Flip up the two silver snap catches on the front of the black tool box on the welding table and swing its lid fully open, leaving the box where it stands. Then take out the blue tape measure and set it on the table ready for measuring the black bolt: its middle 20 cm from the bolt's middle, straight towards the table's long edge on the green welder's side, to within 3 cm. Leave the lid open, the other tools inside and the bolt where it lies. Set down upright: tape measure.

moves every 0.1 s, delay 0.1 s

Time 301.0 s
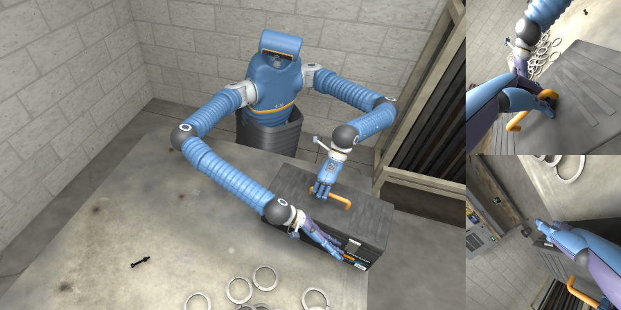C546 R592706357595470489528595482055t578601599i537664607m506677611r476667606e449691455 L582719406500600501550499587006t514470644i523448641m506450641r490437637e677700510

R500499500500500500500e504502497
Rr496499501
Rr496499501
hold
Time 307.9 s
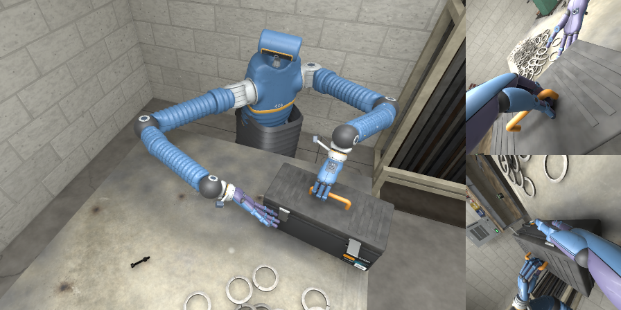C546 R536707388592461493537591481055t578601599i537664607m506677611r478668605e399709491 L582719406500600501550499587006t513470644i523448641m506450641r490437637e678700510

R515499494r496496504
R516498495 L501524501
R514499495r500494508
R511499496r502493510
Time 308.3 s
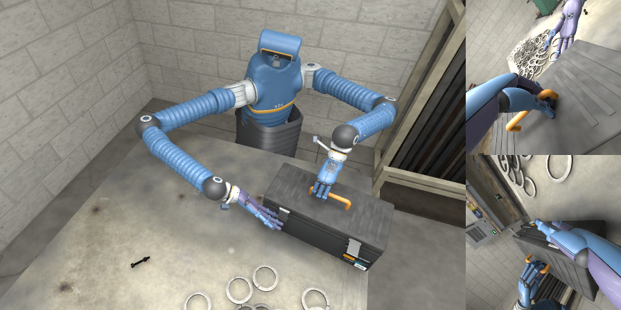C546 R539708386593464492534592482055t578601599i537664607m506677611r472671600e402706487 L582719406500600501550499587006t513470644i523448641m506450641r490437637e678700510

R509499497r504492511
R507499497r505492512
R505498496498501493500r506491513 L501524501
R504498495497502493500r507491513
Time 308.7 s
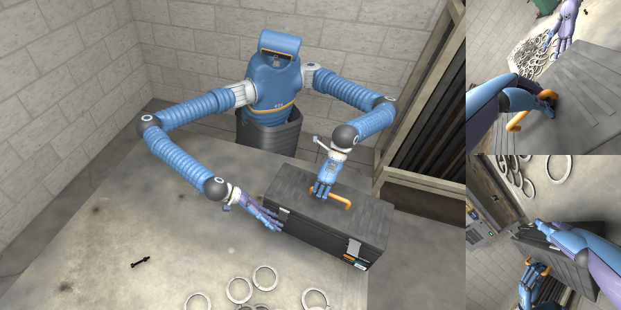C546 R540708384594467492532593484055t578601599i537664607m506677611r468669602e403704486 L582719406500600501550499587006t513470644i523448641m506450641r490437637e678700510

R503497495496503494500r508490514
R502496495495504494500r509490514
R499493496494504495500r510490515 L502524502
R497491497495504496500r511489515
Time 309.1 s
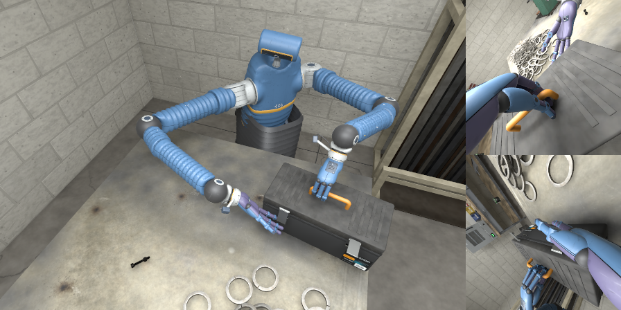C546 R539708382594466490532593482055t578601599i537664607m506677611r468669603e403705486 L582719406500600501550499587006t513470644i523448641m506450641r490437637e678700510

R495488498496504497500r511489515 L502524501
R495484499496504497500r508489514
R495479499496504497500r503490512
R496475499497504498500r502491511
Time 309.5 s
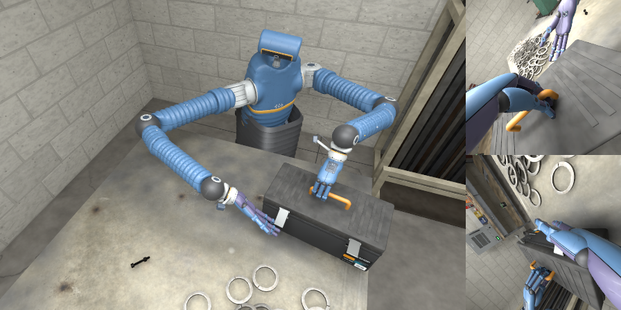C546 R536705380593466488530592475055t578601599i537664607m506677611r483666608e402705488 L582719406500600501550499587006t513470644i523448641m506450641r490437637e678700510

R499474500r495492509
R501476501r492494506
R499485500500501498500r496501498
R496491502r496499501
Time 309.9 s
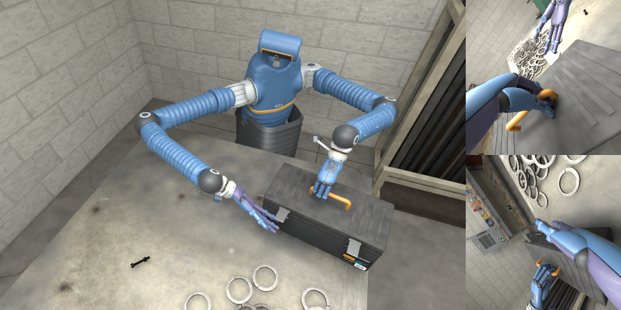C546 R534696379593466486529591471055t578601599i537664607m506677611r481663612e401703489 L582719406500600501550500587005t514469644i523448641m506450641r490437637e678700510

R495495504r496497503
R494497504
R491499505r497497504
R487499507r500499501
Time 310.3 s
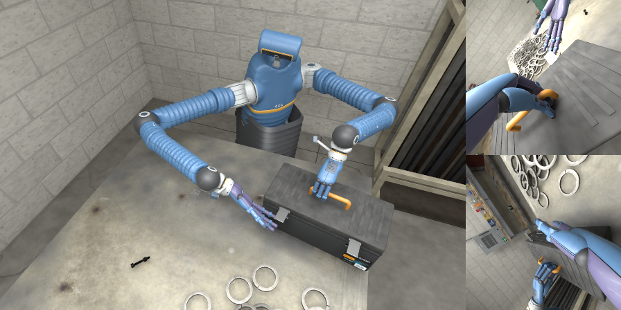C546 R532694380592464485530591470055t578601599i537664607m506677611r474664610e399703491 L582719406500600501550499587005t514469644i523448641m506450641r490437637e678700510

R483496509500501500500r500502497
R481491509r501504496 L501524501
R483486508499501501500
R487483506r501502498
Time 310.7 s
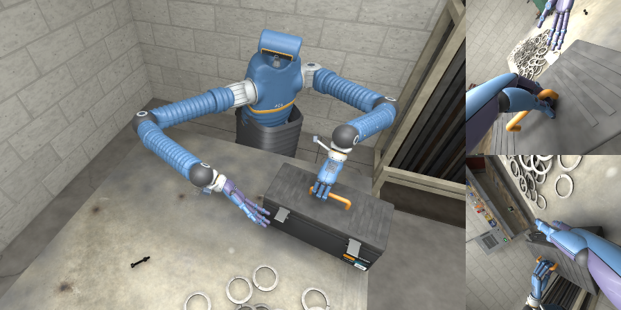C546 R526693383592464484530591470055t578601599i537664607m506677611r474664610e395707496 L582719406500600501550499587005t514469644i523448641m506450641r490437637e678700510

R492485504499501500500
R495490502 L502524501
R498494501
hold
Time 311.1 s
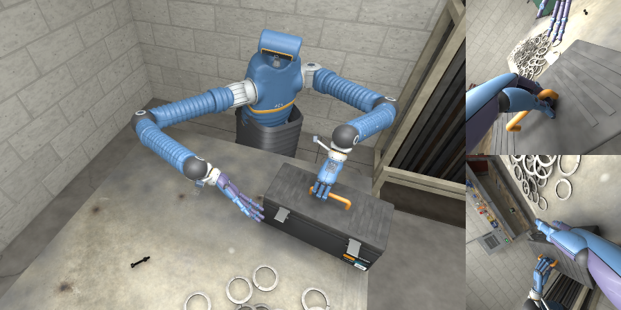C546 R520687385592464483529590468055t578601599i537664607m506677611r475667607e393708499 L582719406500600501550499587005t513469644i523448641m506450641r490437637e677700510

R501499501
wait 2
R501499500 L501524501
Rt501497502i498498503m499499502
Rt509476514i492487515m498472525r501489512
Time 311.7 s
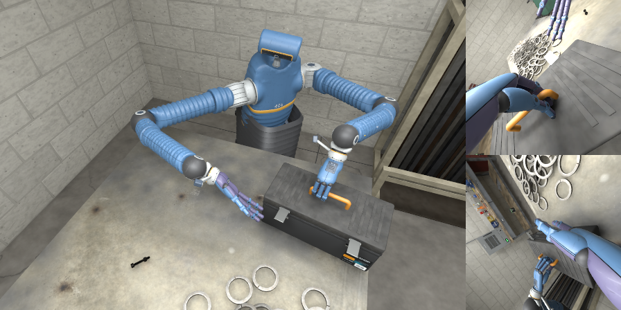C546 R520686385592464483529590468055t578600599i537664607m506677612r475667607e393708499 L582719406500600501550499587006t513470644i523448641m506450641r490437637e678700510

Rt498436535i485469527m497413535r506443534
Rt460400540i484464526m500373493r513387514
Rt438406524i487463518m503398445r514385454
Rt451441504m499454443r508434431
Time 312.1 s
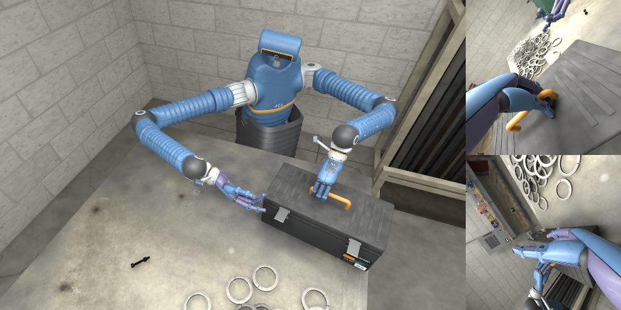C546 R520686385592464483529590468062t559515642i519628637m507556629r486569634e393708499 L582719406500600501550499587006t513470644i523448641m506450641r490437637e677700510

Rt472473494m501492470r503485453
Rt487490496m501499489
hold
Rr500500499
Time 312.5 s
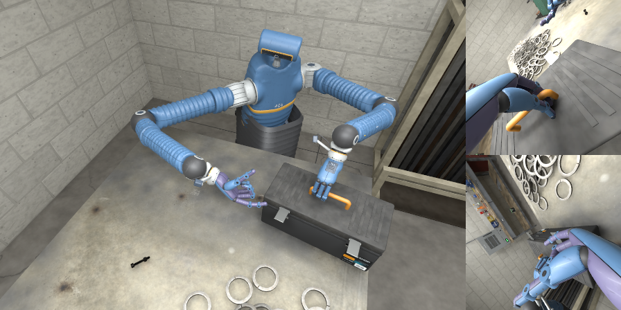C546 R520686385592464483529590468085t517473639i515611642m506534581r492531571e393708499 L582719406500600501550499587006t513470644i523448641m506450641r490437637e677700510

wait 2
R501499500499500501500t499502501i500499500
R500499498498501502500t499520503i500495500 L501521501t502483499i499508498m500502499r500501500
R499498496495502502500t500516502i501492500 L501518501t503470496i498513495m500505498r500503500
R497498493491504504500t500513501i500491500 L501512501498501501500t504463494i497517493m500506497r500503499
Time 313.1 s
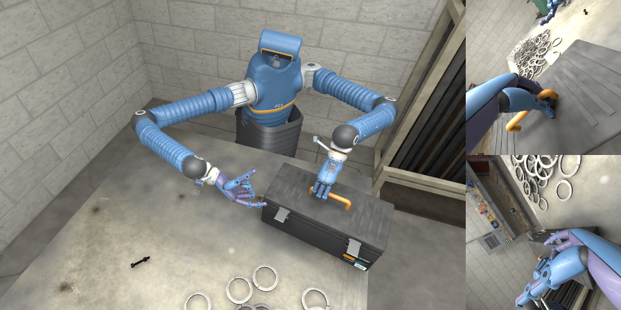C546 R520686385592465483528590467078t515478640i515609642m507534580r492531571e393708499 L582719406500600501550499587005t513469644i523448641m506450640r490437637e677700510

R496497490486505505500t500508501i500490500 L501505501497501501500r500503499
R494495488481507507500t500509501i500490500 L502498504494501503500t504465493i496519493m500506498r500503499
R493493486478508509500t500508498i500490500 L504490507490501505500i496519493r500502500
R493491487476509510500t500503498i500490500 L507484512486501508500e525509514
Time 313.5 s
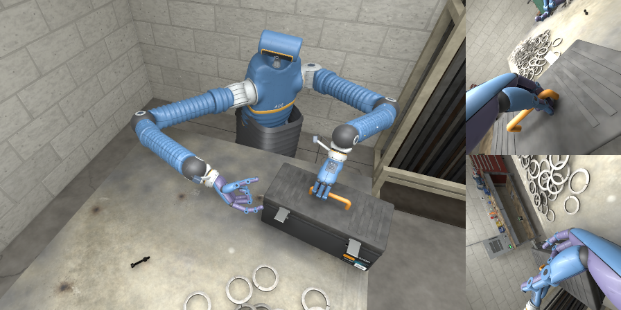C546 R517686380594469483518584448053t515497644i515596642m507534580r492531571e393708499 L582719406500600499550501587000t514461643i522449641m506452640r490441636e679701510

R493489489474509510500i500490500e501503497 L510482516484500510500
R493489490474508510500i500495500e501503498 L512483519483500511500t504468492i497520491m499509496r500502500
R493490490474507511500t500504499i500495500 L512486519482501511500
R495487493474506511500t500504500i500495500 L513488520482501511500
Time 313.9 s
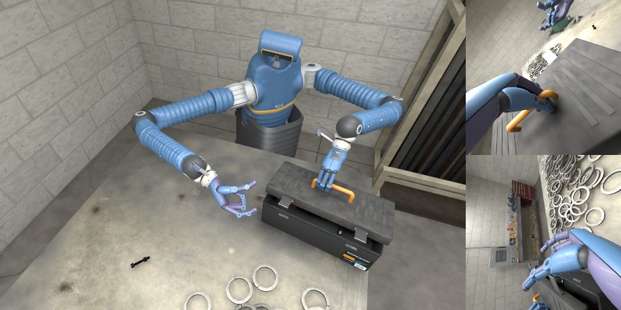C546 R514683374596477482499560420045t515499643i515584642m507534580r492531571e393709499 L584712410488597479549524584000t513459644i520449641m506452641r490442636e691704518

R496486495474506510500t500502500i500498500 L514490521483500511500i500521491r500502500
R497486498474505510500t500505501i500497500m500500497r500501497 L515493523483500511500
R499486500474505511500t500501500i500500501m500499500r499500500 L514496524483500511500
R499486503473504511500t500504501i500496500m500500499r500500499 L511500525482501510500t498470492i492518492r500502500
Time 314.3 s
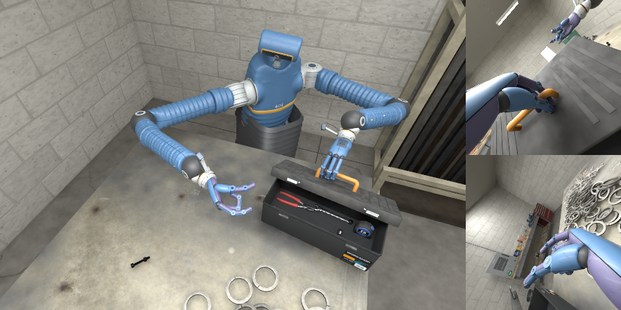C546 R512678371597486481485524404040t515503643i515580642m507535580r492532570e393708499 L589707417475586455543551574000t518459644i527451641m506456639r490445636e705716529

R500486505475503510500t499500500i500499500m500500501r500500501 L510503524483502509500m500501500
R501491504482502507500r500500501 L507505518488503506500
R503494504489501504500i500501500 L504505510493502503500t499473492i493520491m500502499r500502500
R503497503493501503500i500501500 L502504506495501502500t499474492i493522489m500503498
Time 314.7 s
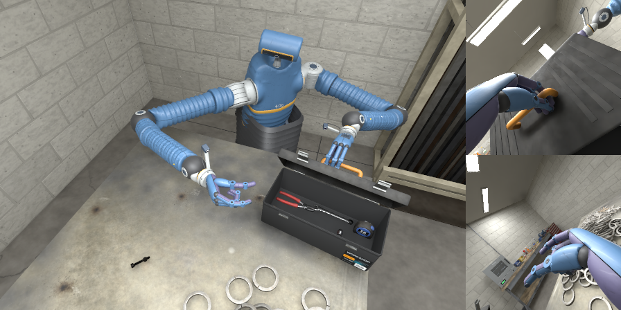C546 R511673371598494481480487403038t515504643i515578642m506535580r491532570e393708499 L593706425464570438534572561000t516455644i525449642m505458639r490447636e713734538

R502497503494501503500 L502504506495501502500
R503496503494501503500e502489499 L504504506495501502500i495524489m500504499r500502500e500514503
R504496504494500503500e502483501 L504504506496501502500e502515506
R503494505493500503500 L504504506496501502500
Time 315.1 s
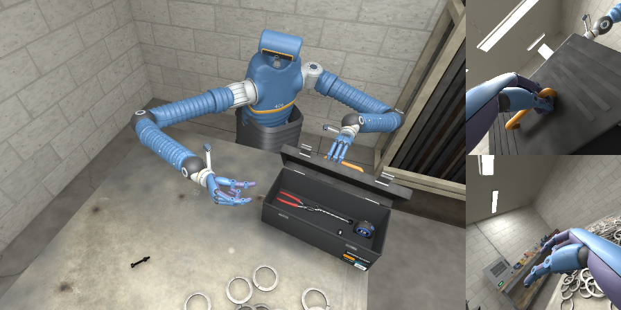C546 R512673372598496480480477405039t515503643i515579642m506535580r491531571e393707499 L594706427461564433532577555000t515455644i523449641m505458638r490449636e714740541

R503496505492500504500 L504505506495500502500m500503499r500502500
R508496505487500507500 L506507510491500505500
R514492507479499511500 L509510516486500508500
R522491508475498513500 L511513519483500509500i495525489r500502499
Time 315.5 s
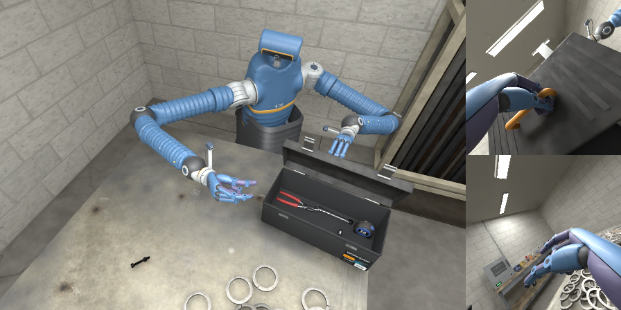C546 R513671373598500480482463409039t515503643i515579642m506535580r491531571e393703500 L595707430458556428528583548000t515455644i523449641m505458638r490451636e714750544

R528492508475498514500 L511514518483500509500
R534495506476497515500 L510515516483501509500t499473492
R538498505476495516500 L509516514484500509500
R542501506477494516500e524474479 L508515512486500508500
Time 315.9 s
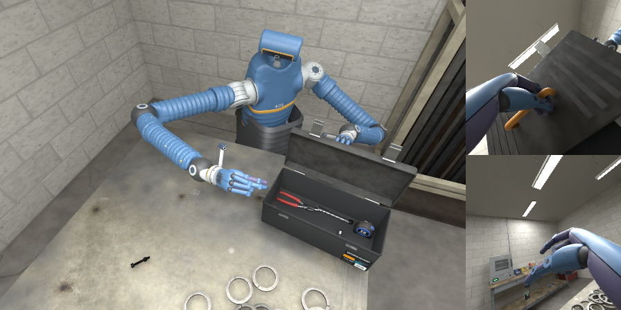C546 R524669376597514481496430428039t515503643i515579642m506535580r491531571e398695495 L600710437452531418516595527000t515456644i522449642m505458638r490452635e708781554

R543505508477494516500 L506513509489500507500i496525488m500503499r500500501
R543508508477493516500 L504509505492500505500i496525487
R543508509477491516500 L503505503495500503500t498474492i496524488r500501500
R543513510478491516500 Lr500502499
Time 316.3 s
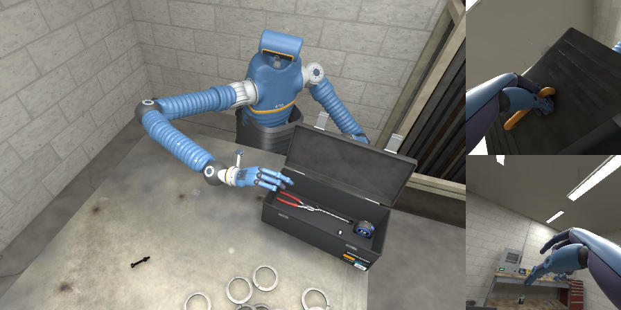C546 R542673378593531482521412457039t515503643i515579642m506535580r491531571e408684487 L602715441450513414507599511000t515456644i522450642m505458638r490452636e695804562

R542517510478491516500e530480480 Lt498473492i495524488m501503499r500503499
R540520511478490517500e531482480
R539521511479489517500e534479481 Lt498472492i494524488m500504499r500501500
R538524511480488516500e536479482 Lr500501500
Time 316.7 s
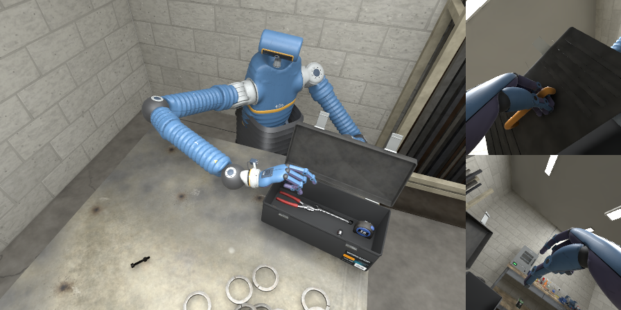C546 R559681382586547482546412491039t515503643i515579642m506535580r491531571e420674480 L602715441450511414505599510000t516456644i525450642m506458638r490454636e693806563

R537526510480487516500e538480482
R534528510480487517500
R532529510480487517500
R530531509481486517500
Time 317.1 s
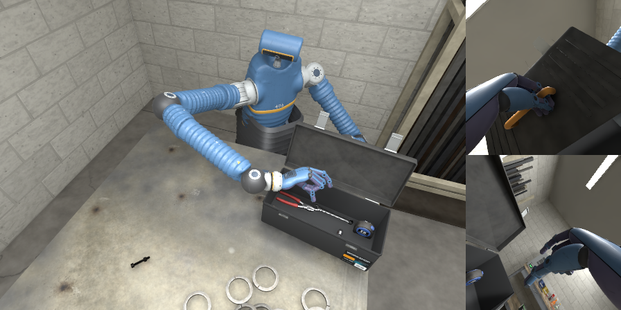C546 R574694385577561480564428526039t515503643i515579642m506535580r491531571e434665473 L602715441450511414505599510000t515455644i524450642m505458639r490453636e693806563

R529532508482485517500 Li493525487
R526533506482486517500
R523532506483486516500
R519526505485488514500e534495488
